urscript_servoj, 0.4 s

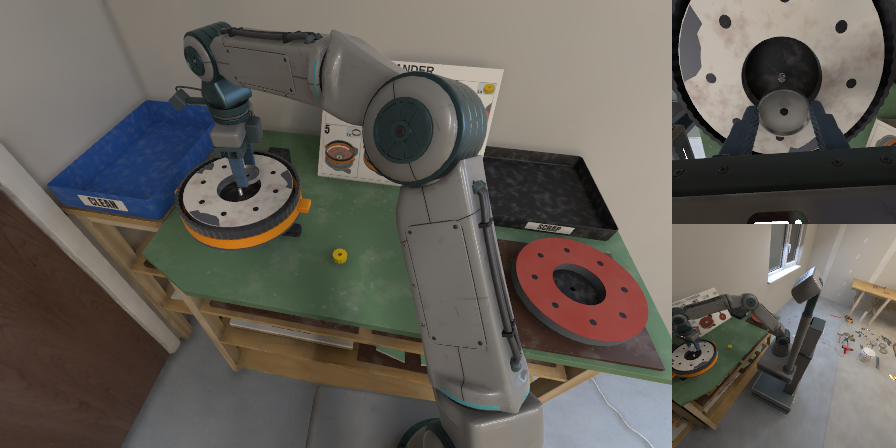R joints -21 38 42 69 -25 81 -36, 483 411 175, 0 1 -100, 100 9 0, 52. Torso joints 432. Base. Head 8 48. Camera 1 162 592, 66 9 -75, 14 -99 0
servoj([-0.3616, 0.6656, 0.7303, 1.1975, -0.4286, 1.4215, -0.6205])
rq_move(134)
set_torso([0.432])
set_base([0.000, 0.000, 0.0000])
set_head([0.1398, 0.8442])

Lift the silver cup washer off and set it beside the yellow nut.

servoj([-0.1114, 0.5078, 0.7541, 1.4430, -0.3473, 1.3234, -0.7750])
rq_move(156)
set_base([0.000, 0.000, -0.0004])
